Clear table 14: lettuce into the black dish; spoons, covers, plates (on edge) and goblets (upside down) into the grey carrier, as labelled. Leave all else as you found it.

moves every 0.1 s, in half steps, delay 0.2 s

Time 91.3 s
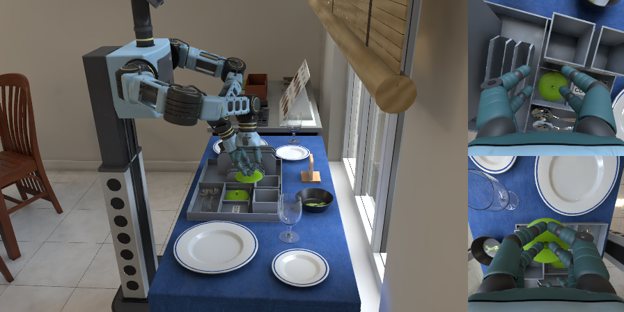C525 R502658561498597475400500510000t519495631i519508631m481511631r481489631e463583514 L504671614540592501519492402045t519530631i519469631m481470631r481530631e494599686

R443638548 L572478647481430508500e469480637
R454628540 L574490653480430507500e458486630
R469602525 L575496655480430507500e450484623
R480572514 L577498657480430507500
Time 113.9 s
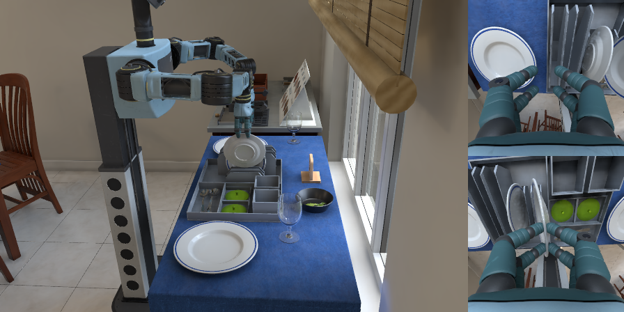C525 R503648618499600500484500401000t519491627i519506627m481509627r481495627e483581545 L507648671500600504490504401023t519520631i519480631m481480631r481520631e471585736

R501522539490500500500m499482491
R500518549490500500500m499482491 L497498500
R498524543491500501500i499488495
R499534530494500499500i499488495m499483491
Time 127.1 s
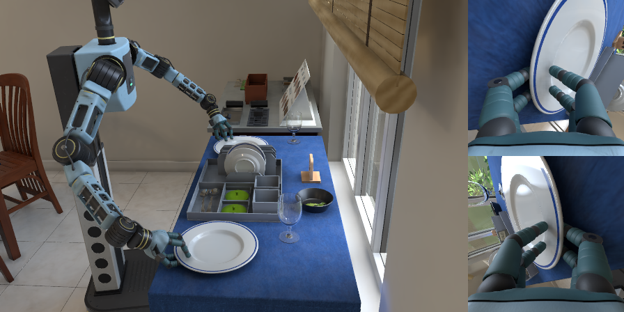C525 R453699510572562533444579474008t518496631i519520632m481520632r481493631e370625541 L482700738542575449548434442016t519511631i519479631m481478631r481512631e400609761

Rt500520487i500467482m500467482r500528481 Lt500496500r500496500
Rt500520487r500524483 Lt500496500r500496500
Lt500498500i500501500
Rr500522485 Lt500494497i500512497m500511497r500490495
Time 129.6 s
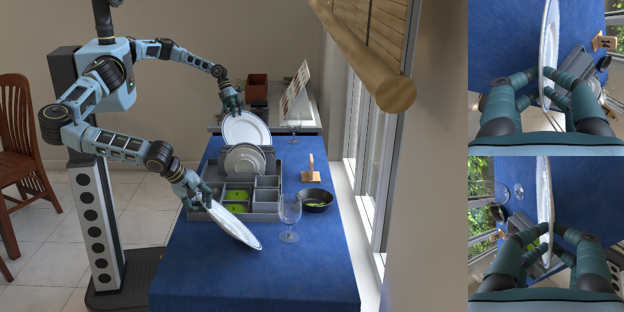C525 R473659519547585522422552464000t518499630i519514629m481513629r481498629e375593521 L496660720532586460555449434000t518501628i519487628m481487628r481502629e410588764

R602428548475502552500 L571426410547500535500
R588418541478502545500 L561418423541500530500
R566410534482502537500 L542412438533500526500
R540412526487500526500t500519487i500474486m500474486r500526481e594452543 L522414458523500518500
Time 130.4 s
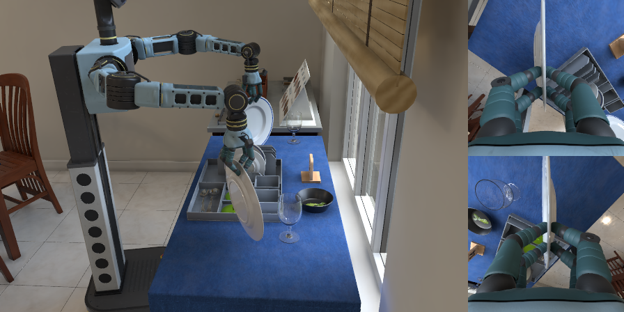C525 R499636531501600501409501458000t518498630i519513629m481512629r481497629e421572527 L514636699500600499564499423000t518502629i519487628m481488628r481503629e442575726

Rm500475487r500527479
hold
hold
hold
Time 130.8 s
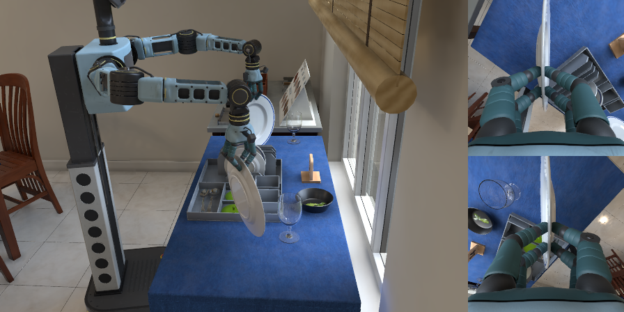C525 R500635531500600500409500458000t518498630i519513629m481512629r481497629e422571527 L515635699499600501564501423000t518502629i519487628m481488628r481503629e442575725

hold
L492494503
L491494504
hold
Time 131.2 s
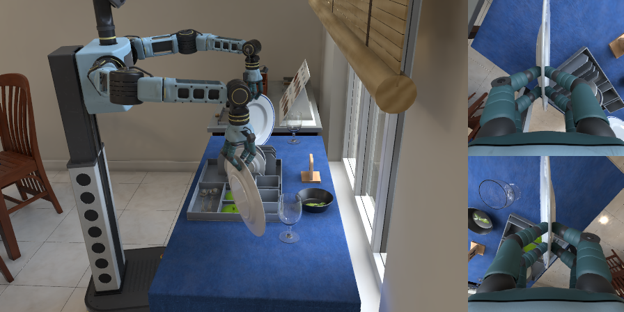C525 R499635531500600500409500458000t518498630i519513629m481512629r481497629e422571527 L515635699500600501564501423000t518502629i519487628m481488628r481503629e442575725

Ri500475487m500476487r500528478
hold
hold
hold
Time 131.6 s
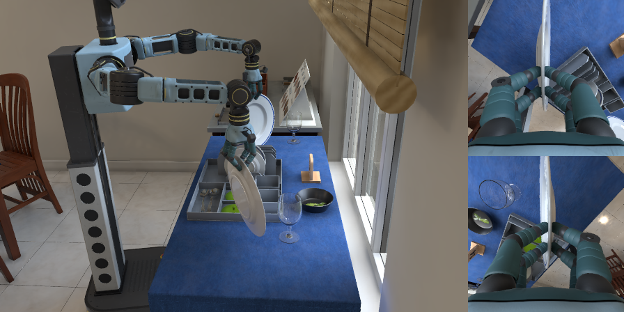C525 R499635531500600500409500458000t518498630i519513629m481512629r481498629e422571527 L514635699500600501564501423000t518502629i519487628m481488628r481503629e442574726

R496476508500496500500 Lr500473479
R496454515500492500500
R495414528500484500500
R496380540500478500500
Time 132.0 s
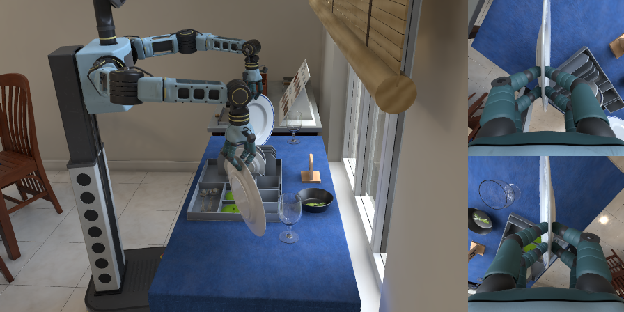C525 R500634531500600500409500458000t518498630i519513629m481512629r481498629e422571527 L514635699500600501564501423000t518502629i519487628m481488628r481503629e442574726

R497350548500472500500
R498336553500468500500
R498334560500468500500
R498342570500466500500
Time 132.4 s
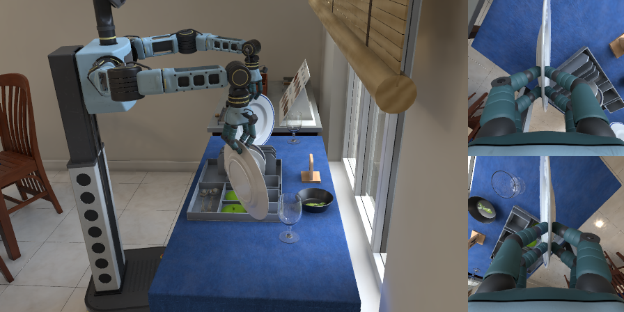C525 R500617537500600500415500448000t518499630i519513629m481512629r481498629e423566528 L514635699500600501564501423000t518502629i519487628m481488628r481503629e442574726

R498364587498466501500t500520487i500475488m500476488r500528477e536440543
R499390606498466501500e539444548
R502424631500466500500e541450552
R503452650500466500500
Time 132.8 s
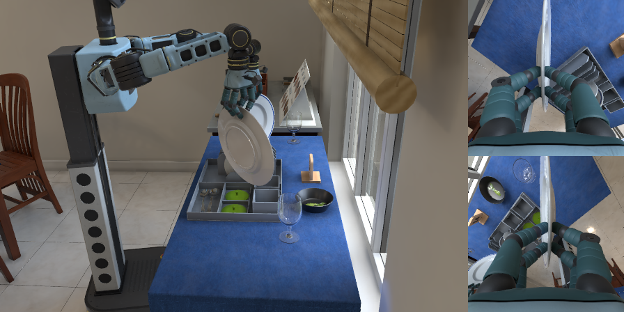C525 R500594547500600500426500433000t518499630i519513629m481513629r481498629e427557534 L514635699500600501564501423000t518502629i519487628m481488628r481503629e442574726

R505474666500466500500
R503486674500466500500
R504492679502466499500
R503494681502466499500e555474588
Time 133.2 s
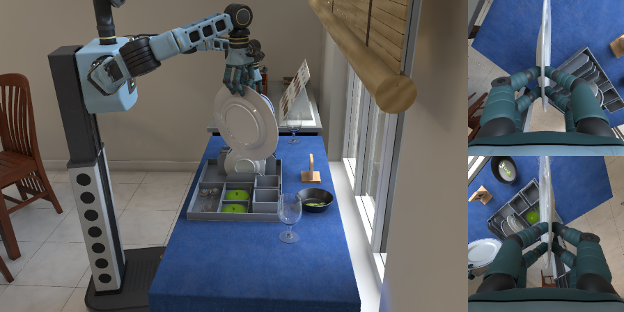C525 R502587570500600499439499421000t518499630i519513629m481513629r481498629e434552542 L514635699500600501564501423000t518502629i519487628m481488628r481503629e442574726

R503496681503468500500 Lt500484489i500522490m500520490r500472478
R503496681503468500500
R502500680503466500500t500520486r500529476
R503506677502466499500 L494494502
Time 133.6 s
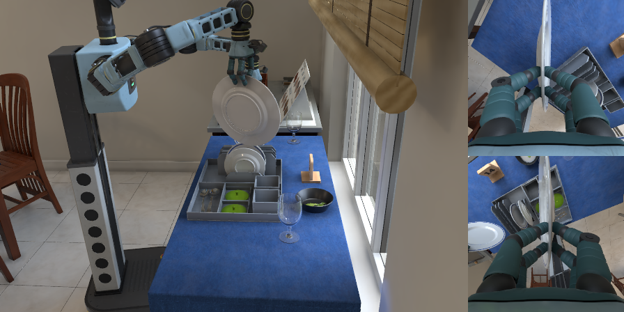C525 R503586597500600499454499411000t518499630i519513629m481513629r481498629e443548556 L514635699500600501564501423000t518502629i519487628m481488628r481502629e442574726

R503524667502466499500
R502548655502466499500
R501580636502468499500
R500604618502470499500
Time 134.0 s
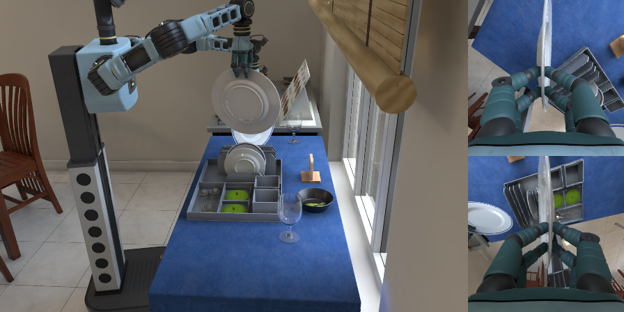C525 R504588624499600499471499404000t518499629i519513629m481513629r481498629e450548575 L514635699500600500564501423000t518502629i519487628m481488628r481502629e442574726

R500610586503476498500e525546563
R499602557503482498500
R498578531
R496554512502494499500
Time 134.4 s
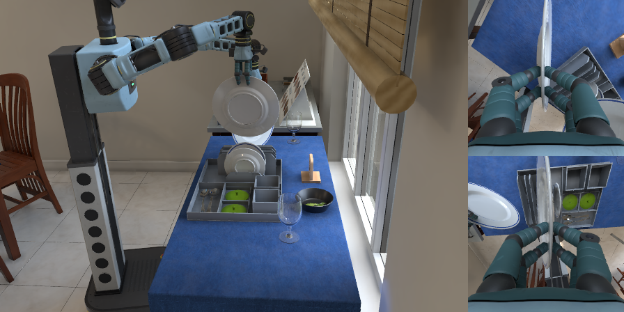C525 R505604643499600499486499401000t518499629i519514629m481513629r481498628e454555586 L514635700500600500564500423000t518502629i519487628m481488628r481502629e442574726

R495528503
R496512498
hold
hold
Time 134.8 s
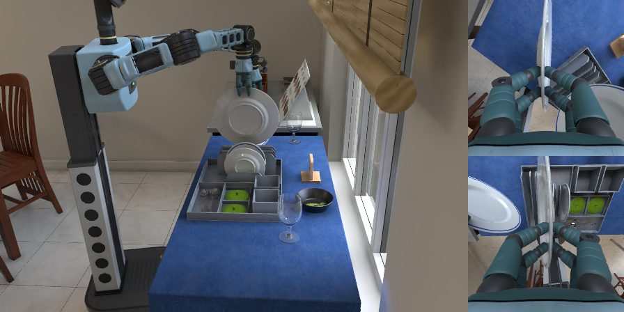C525 R505613645500600500490500400000t518499629i519514629m481513629r481498628e455558587 L514635699500600500564500423000t518502629i519487628m481488628r481502629e442574726

hold
hold
R493496493
R490500490
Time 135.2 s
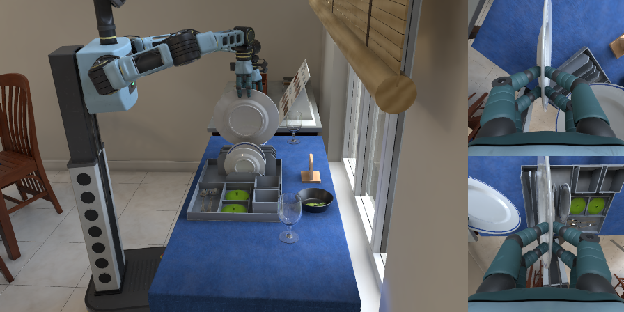C525 R505614645500600500490500400000t518499629i519514629m481513629r481498628e455558586 L514635699500600500564500423000t518502629i519487628m481488628r481502629e442574726

R491512487
R490524490i500475488m500476488r500529475
R495534496
R495540506
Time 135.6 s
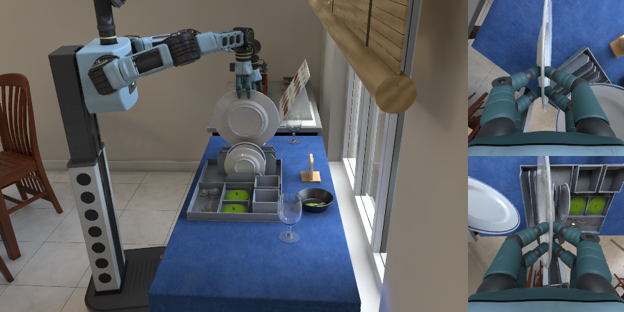C525 R505615644500600500490500400000t518499629i519514629m481513629r481498628e455559585 L514635699500600500564500423000t518502629i519487628m481488628r481502629e442574726

R497540520
R499538533499500498500 Lr500472477
R498534543497500500500
R498534546
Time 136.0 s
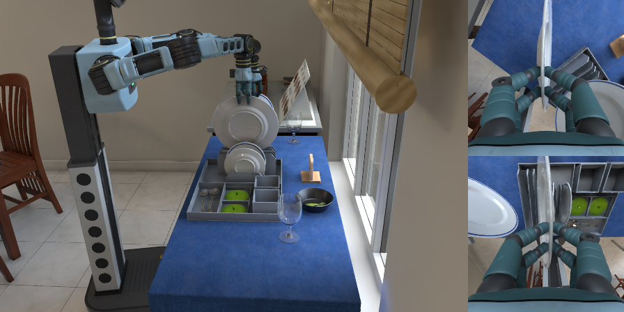C525 R505622646500600500490500400000t518499629i519514630m481513629r481498628e456562587 L514635699500600500564501423000t518502629i519487628m481488628r481502629e442574726

R498536538
R496542530
R496546515
R495550506
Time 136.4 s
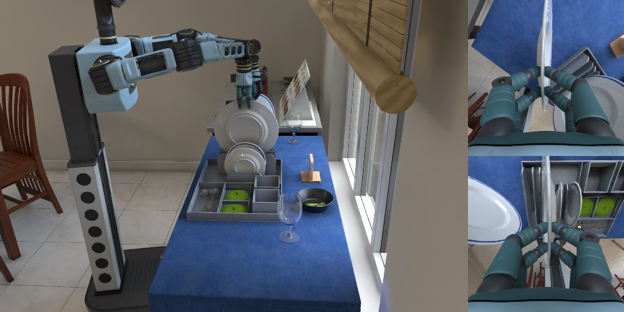C525 R505628652499600498490498401000t518499629i519513629m481513629r481498628e456566594 L514635699500600500564500423000t518502629i519487628m481488628r481502629e442574726

R496550501
R494548499
R496536498
R496526498
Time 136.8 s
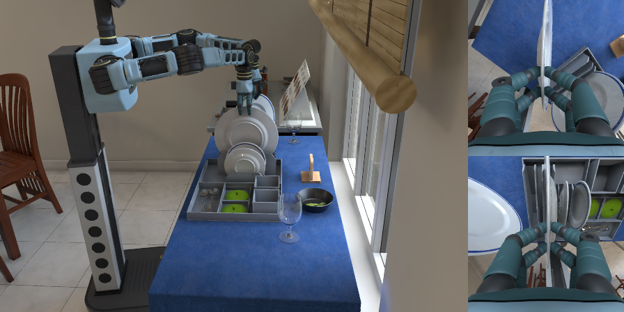C525 R505636654499600498490498400000t518499630i519513629m481513629r481498628e457569596 L514635699500600500564500423000t518502629i519487628m481488628r481502629e442574726

hold
Ri500476489m500476489r500530474
hold
hold
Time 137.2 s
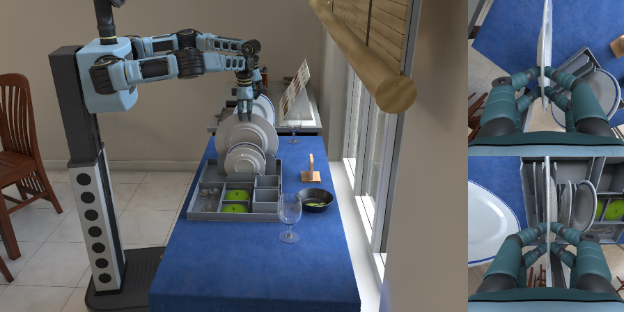C525 R505642654499600498490498400000t518499630i519513629m481513629r481498628e457572596 L514635699500600500564500423000t518502629i519487628m481488628r481502629e442574726

hold
R494496499t500511494i500487495m500487495r500517489
Rt500499500i500499500m500499500r500499500
Rt500498500i500502500m500502500r500498500
Rt500496500i500504500m500504500r500496500
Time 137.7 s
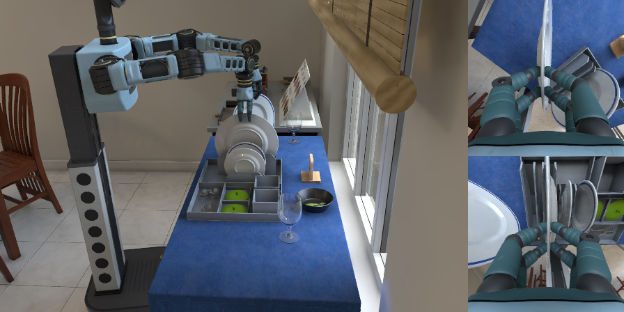C525 R505642654500600498490498400000t518497630i519514630m481514630r481497629e457572596 L514635699500600500564500423000t518502629i519487628m481488628r481502629e442574726

Rt500485500i500511500m500511500r500488500
Rt500484500i500512500m500512500r500486501 Li500521490m500520491r500471476
Rt500488501i500508501m500506501r500488502
hold
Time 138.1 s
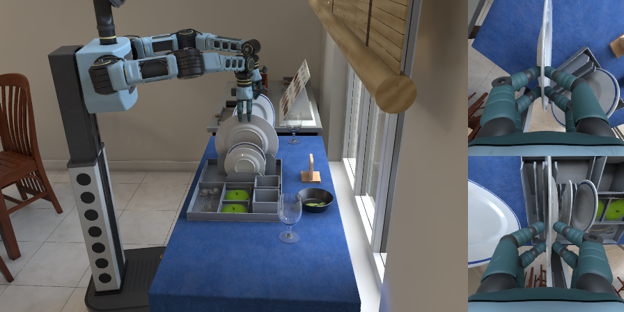C525 R505641654500600499490499400022t518485630i519523630m481523630r481487629e457572596 L514635699500600500564500423000t518502629i519487628m481487628r481502629e442574726

hold
Ri500498500
R496494498i500495500r500499500 L495486496500504500500
R496484498i500494500 L494472495500508500500
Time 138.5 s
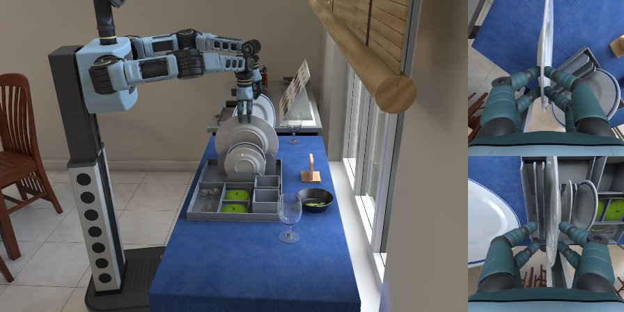C525 R505642654500600499490499400030t518480631i519526631m481525631r481481631e457572596 L514635699500600500564500423000t518502629i519487628m481487628r481502629e442574726

R496468498r500499500 L494446487500520500500
R496448498i500496500m500497500 L489414478500536500500
R495430496m500496500 L488384469500550500500
R491416491i500499500m500496500 L487360465500562500500
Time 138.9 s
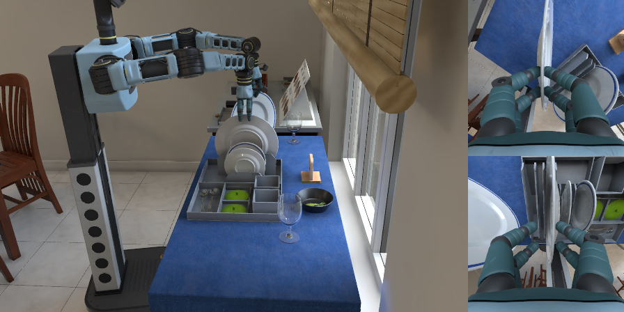C525 R505638654500600499490498400025t518480631i519521631m481524631r481480631e457570595 L514629698500600500557500418000t518502629i519487628m481487628r481502629e442572726

R472424468 L483366448500566500500
R447446435e493450417 L475394420500570500500
R424470407e486454380 L468434393500568500500
R411486392 L464466369500568500500
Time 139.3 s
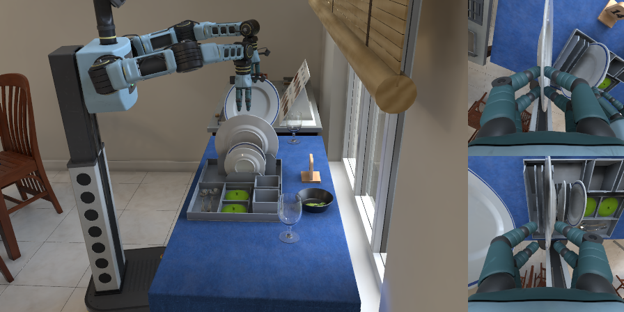C525 R502627651500600499490499400024t518480631i519520631m481520631r481480631e456564590 L512610691500600500526500404000t518502629i519487628m481487628r481502629e442563721

R414496396 L466494379500558500500
R431498419 L474520415500540500500
R451500449 L483534456
R473500475 L491536484m500522489
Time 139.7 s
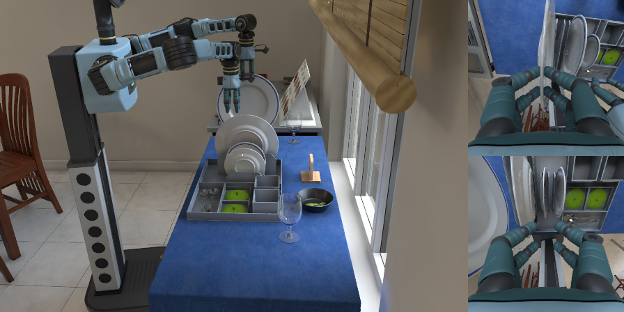C525 R490625635501600499490499400024t518480631i519520631m481520631r481480631e453558570 L508607673500600501494501400000t518502628i519487629m481487629r481502629e443562713

L494526499e503508498
L497514502e500504497
Le499498496
hold
